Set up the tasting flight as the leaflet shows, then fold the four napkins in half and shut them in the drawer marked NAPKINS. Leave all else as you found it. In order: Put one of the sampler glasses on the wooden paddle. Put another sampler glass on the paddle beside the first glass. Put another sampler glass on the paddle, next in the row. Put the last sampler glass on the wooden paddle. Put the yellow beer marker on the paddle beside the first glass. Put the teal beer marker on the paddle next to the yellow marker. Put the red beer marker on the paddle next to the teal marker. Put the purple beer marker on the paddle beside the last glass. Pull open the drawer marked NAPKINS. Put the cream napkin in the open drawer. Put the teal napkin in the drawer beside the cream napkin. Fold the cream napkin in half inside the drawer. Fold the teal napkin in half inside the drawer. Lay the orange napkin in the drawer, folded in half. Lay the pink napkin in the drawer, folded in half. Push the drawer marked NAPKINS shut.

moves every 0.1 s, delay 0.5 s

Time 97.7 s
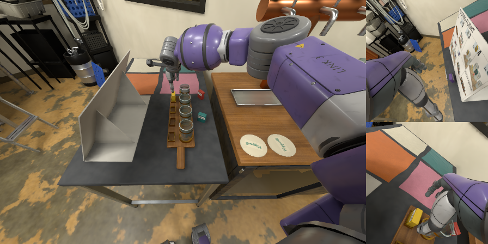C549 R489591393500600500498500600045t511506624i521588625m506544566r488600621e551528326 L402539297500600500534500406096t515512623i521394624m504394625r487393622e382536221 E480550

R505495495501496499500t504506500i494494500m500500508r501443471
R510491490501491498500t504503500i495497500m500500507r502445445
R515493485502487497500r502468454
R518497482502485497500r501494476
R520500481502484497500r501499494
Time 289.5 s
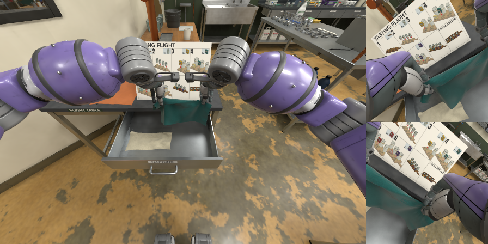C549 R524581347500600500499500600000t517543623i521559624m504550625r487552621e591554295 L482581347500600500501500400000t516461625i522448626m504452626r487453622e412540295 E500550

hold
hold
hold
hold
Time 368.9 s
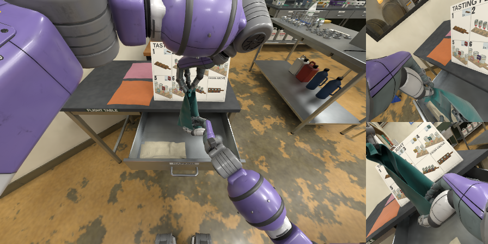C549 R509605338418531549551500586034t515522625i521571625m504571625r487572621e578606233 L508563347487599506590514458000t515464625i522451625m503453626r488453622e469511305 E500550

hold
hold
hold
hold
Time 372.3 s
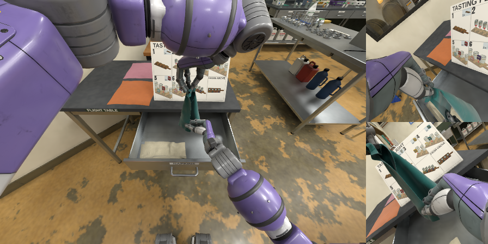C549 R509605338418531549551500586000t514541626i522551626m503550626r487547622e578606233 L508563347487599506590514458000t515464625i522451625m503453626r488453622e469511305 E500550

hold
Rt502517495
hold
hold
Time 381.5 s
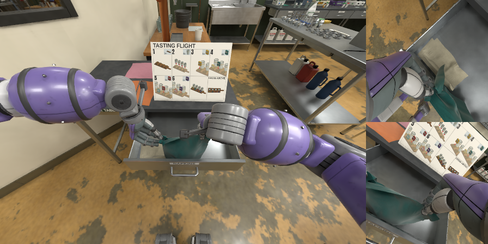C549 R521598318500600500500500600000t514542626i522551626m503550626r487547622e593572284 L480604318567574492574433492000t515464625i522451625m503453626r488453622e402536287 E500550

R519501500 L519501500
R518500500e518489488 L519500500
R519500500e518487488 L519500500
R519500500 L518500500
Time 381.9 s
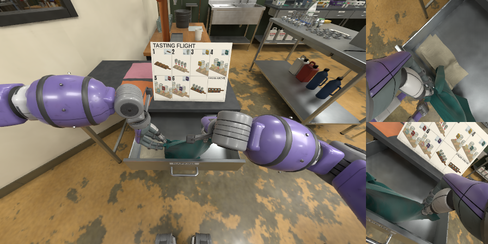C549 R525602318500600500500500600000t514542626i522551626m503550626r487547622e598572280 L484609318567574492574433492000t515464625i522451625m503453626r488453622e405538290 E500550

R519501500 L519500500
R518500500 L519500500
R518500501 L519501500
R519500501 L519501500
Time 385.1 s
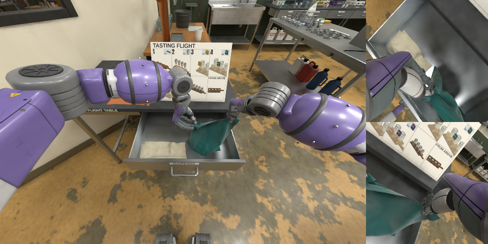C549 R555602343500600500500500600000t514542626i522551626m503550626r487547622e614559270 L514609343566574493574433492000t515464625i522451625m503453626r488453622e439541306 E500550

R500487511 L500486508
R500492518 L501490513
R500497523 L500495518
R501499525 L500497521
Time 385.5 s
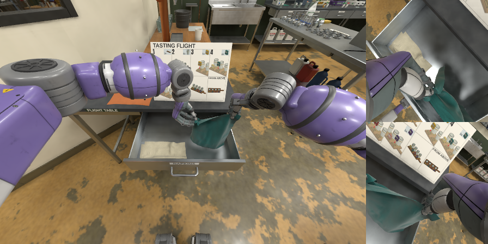C549 R555596344500600500500500600000t514542626i522551626m503550626r487547622e614558271 L514603344567574493574433492000t515464625i522451625m503453626r488453622e438539307 E500550

R500499525 L500499522
R500499525 L500499523e515498502
R500499525 L500499523e517498502
R501499525 L500499523e518499502
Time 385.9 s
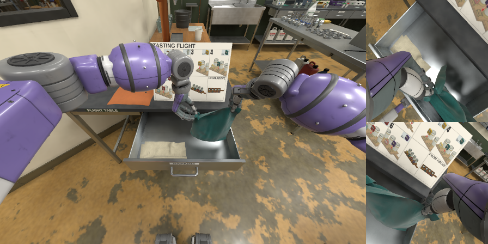C549 R555591350500600500500500600000t514542626i522551626m503550626r487547622e611557276 L514598349566574493574433492000t515464625i522451625m503453626r488453622e441536307 E500550

R500500524 L501500522
R500501522 L501501521
R500504517 L500504517
R500508512 L500507512
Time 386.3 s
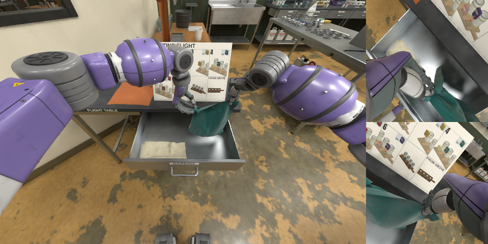C549 R555591360499600499500501600000t514542626i522551626m503550626r487547622e607557280 L514597357567574492574433492000t515464625i522451625m503453626r488453622e445536308 E500550

R500510508 L500509508
R500511506 L500510506
R500511503e500501500 L500511503
R500510499 L500510500
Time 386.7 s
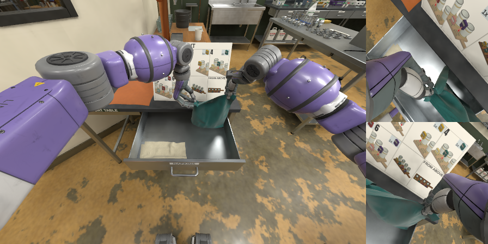C549 R555591369500600499500501600000t514542626i522551626m503550626r487547622e602557286 L514597366567574492574433492000t515464625i522451625m503453626r488453622e454536309 E500550

R500508494 L500509497
R500507490 L500508494
R500505486 L500506490
R500502483 L500503487
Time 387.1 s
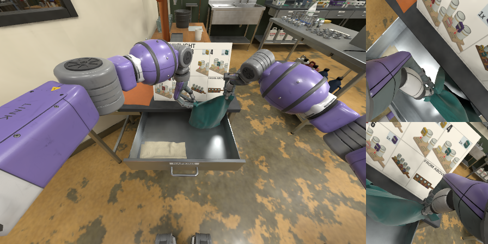C549 R555595373500600500500500600000t514542626i522551626m503550626r487547622e599558287 L514601369567574492574433492000t515464625i522451625m503453626r488453622e459539308 E500550

R500500482 L500501485
R500501481 L499501483
R500501481 L499501483e484496499
R500501481 L500500484
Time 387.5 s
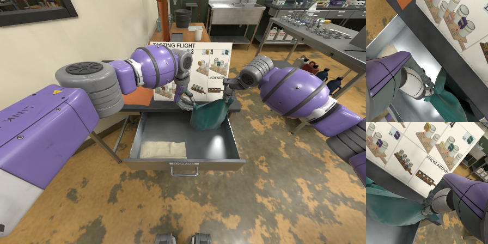C549 R555599369500600500500500600000t514542626i522551626m503550626r487547622e602559285 L514605367566574493574433492000t515464625i522451625m503453626r488453622e457541308 E500550

R500501482 L500500484
R500503482 L500502483
R500505483499500500500 L500503483
R500508484498500500500 L500505485
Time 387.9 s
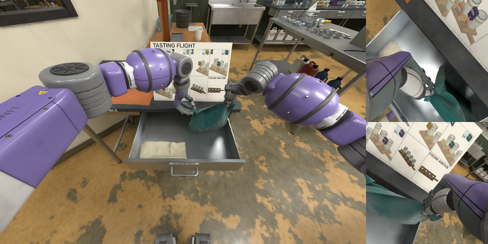C549 R555599361500600500500500600000t514542626i522551626m503550626r487547622e606560280 L514606360566574493574433492000t515464625i522451625m503453626r488453622e449541308 E500550

R500512485496500500500 L500510486
R500514486496500500500 L500513487
R500515487496500500500 L500514488
R500515487495500500500 L500514488
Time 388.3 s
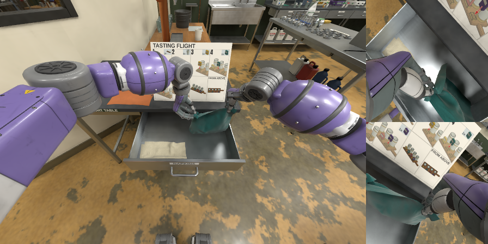C549 R555600354500600500500500600000t514542626i522551626m503550626r487547622e609560276 L514606353566574493574433492000t515464625i522451625m503453626r488453622e444540308 E500550

R500515486495500500500 L499514488
R500515486496500500500 L500514488
R500515487496500500500 L500514488
R500515487496500500500 L500515487e497504499
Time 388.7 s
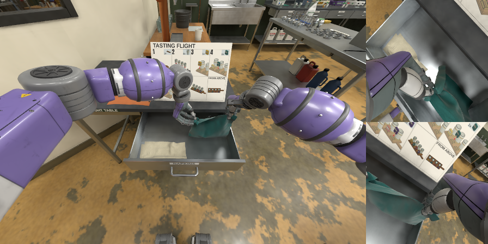C549 R555606348500600495500505600000t514542626i522551626m503550626r487547622e611562273 L514611348566574493574433492000t515464625i522451625m503453626r488453622e442543307 E500550

R500516487496500500500e502501496 L500514487
R500516486496500500500 L500514488
R500515487496500500500 L500514489
R500515488496500500500 L499515489
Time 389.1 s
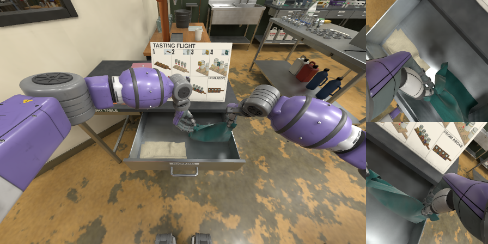C549 R555612342500599489500511599000t514542626i522551626m503550626r487547622e611563271 L514617343566574493574433492000t515464625i522451625m503453626r488453622e440546306 E500550

R500515490496500500500 L500514489
R500516490496500500500 L500514490
R499515490497500500500 L500514491
R500515490497500500500 L500514490
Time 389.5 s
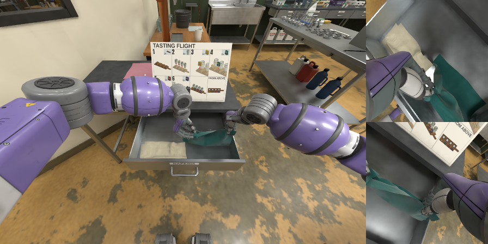C549 R555618337500599484500516599000t514542626i522551626m503550626r487547622e612564270 L514622338567574493574433492000t515464625i522451625m503453626r488453622e439547305 E500550

R500515490497500500500 L500513490
R500515489496500500500 L500514491
R500515490497500500500 L500514491
R500516490497500500500 L500514491
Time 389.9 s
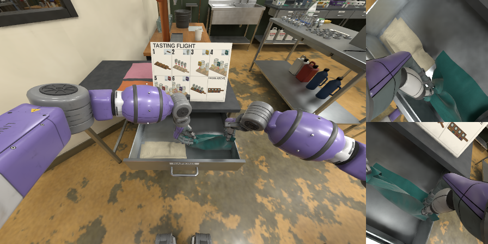C549 R555624332500598478500522598000t514542626i522551626m503550626r487547622e612565268 L514628334567574493574433492000t515464625i522451625m503453626r488453622e438550304 E500550

R500515490497500500500 L500514490
R500515490496500500500 L500514490e501505499
R500515490496500500500 L500513491
R500515490497500500500 L500513491
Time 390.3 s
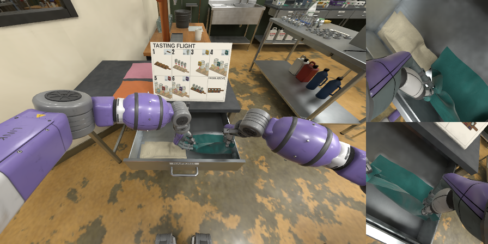C549 R555631327500596473500527596000t514542626i522552626m503550626r487547622e612568266 L514635330567574493574433492000t515464625i522451625m503453626r488453622e438555303 E500550

R500512492498500500500 L500511493
R500509494498500500500 L500508495
R499505497 L500504497
hold
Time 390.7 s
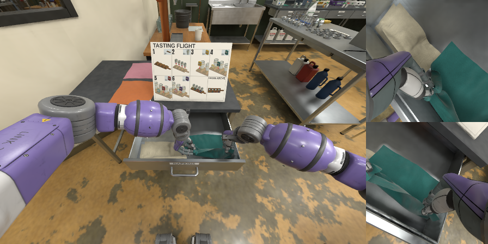C549 R555637323500595469501531595000t514542626i522552626m503550626r487547622e612569265 L514640326566574493574433492000t515464625i522451625m503453626r488453622e438557302 E500550

hold
hold
hold
hold
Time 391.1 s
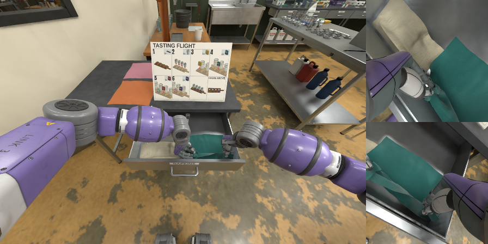C549 R555641320500594466501534594000t514542626i522552626m503550626r487547622e611571264 L514644323567574493574433492000t515464625i522451625m503453626r488453622e438559302 E500550

R500497500 L499498500
R500495499 L499496500
R501492499 L500493499
R501490499e503493502 L501491498
R500489499 L500490499
R500489498 L500490499
R500489499 L500490498
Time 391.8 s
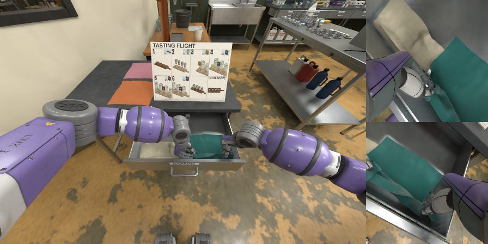C549 R555641320500594466500534594000t514542626i522552626m503550626r487547622e611571264 L514643323566574493574433492000t515464625i522451625m503453626r488453622e438559302 E500550

R500489499 L500491498
R500492499 L500492499
R500494499 L500494500
R500497500 L500497500
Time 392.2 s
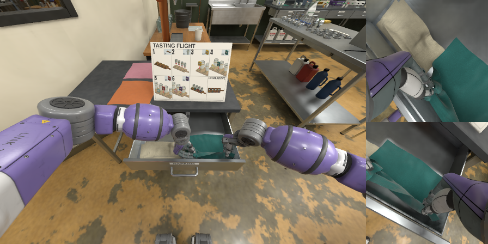C549 R555636319500594466500534594000t514542626i522552626m503550626r487547622e613568264 L514639323566574493574433492000t515464625i522451625m503453626r488453622e437557302 E500550

hold
hold
hold
hold
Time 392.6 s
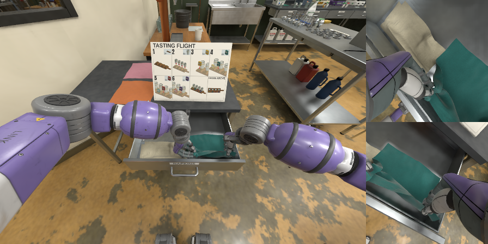C549 R555632319500594466501534594000t514542626i522552626m503550626r487547622e613567264 L514636322567574493574433492000t515464625i522451625m503453626r488453622e436555302 E500550

Rt502513496i499493498m501496498r500502500 Lt501488497i499505498m501502498r500498500
Rt502501499i499502500m500505499r500509501 Lt501497498i499496500m500493499r499492500
Rt501488499i499512500m500516500r500516501 Lt500506499i499486501m500485500r499480502
Rt502487498i499516500m500513499r500518500 Lt500510499i499486500m500483499r500485500
Rt502484498i500516499m500512499 Lt500511500i500483500m500486500r501492499
Rt500491499i500508499 Lt500506500i500491499r501495499
hold
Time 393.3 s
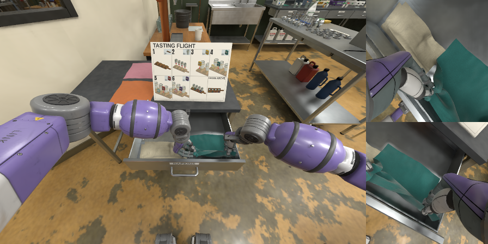C549 R555632319500594466501534594000t514542626i522552626m504551627r487548621e613567264 L514636322566574493574433492000t515464625i522451625m504452626r488452622e436555302 E500550

Rr500501500
Rt500500501
hold
hold
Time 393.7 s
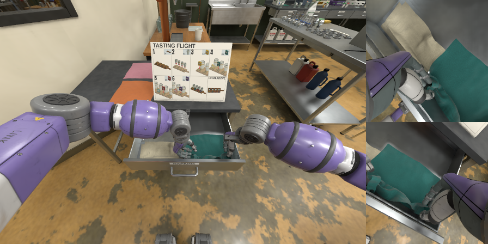C549 R555632319500594466500534594020t515530624i521565626m504565625r487565622e613567264 L514636322567574493574433492020t515472624i521437626m504435625r487436622e436555302 E500550

hold
hold
hold
hold
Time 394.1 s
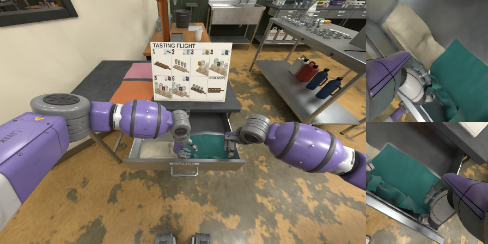C549 R555632319500594466500534594027t515526625i521568625m504568625r487568622e613567264 L514636322567574493574433492026t515474624i521433625m504432625r488432622e436555302 E500550

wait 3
R500498500t500495500i500505500m500505501r500506500 L499498500t500506500i500494500m500494500r500494500
R500497501t500489500i500511500m500511501r500511500 L497496500t500511500i500489500m500489500r500489500
R500495502i500510500 L494494501
R500494502 L492492501e493492500
R500494502 L492491501e492491500
R500494502 L492491501e492492500
R500494502 L493492501
R500493503 L493492502500501500500
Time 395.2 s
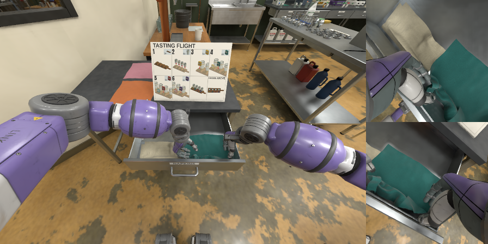C549 R555631319500594466501534594040t515520625i521575625m504575626r487575622e613567265 L513635322567574493574433492040t515481624i521425625m504425626r488425622e434555302 E500550

R500494503 L494491504502506503500
R500494502 L495492506503511506500
R500494502 L497492507503513507500
R500494503 L498492508503514508500
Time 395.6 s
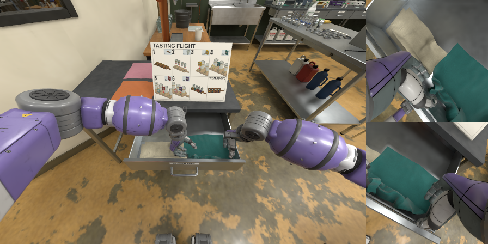C549 R555629320500594466500534594048t515515625i521578625m504579626r487579622e614566265 L510632322567574493574433492048t515485624i521422625m504421626r488421622e432552302 E500550

R500494503 L498492508504514508500
R500494504501500500500 L498493508504515507500
R500495505503500500500 L497493507504515507500
R500495506504500500500 L497492508504514508500e510487505
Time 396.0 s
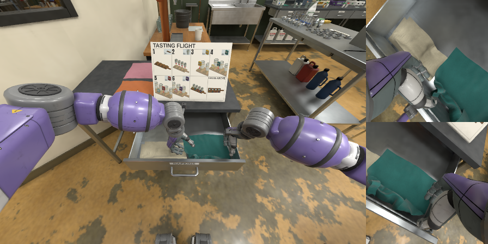C549 R555626321500594466501534594048t515515625i521579625m504579626r487579622e614565266 L507628324561578488576438482048t515485624i521422625m504421626r488421622e432548303 E500550

R500495506505500500500 L498492508504514508500e511486505
R500494507506500500500 L498493507504514508500
R500495507505500500500 L497493507504514508500
R500495507505500500500 L498493507504514507500
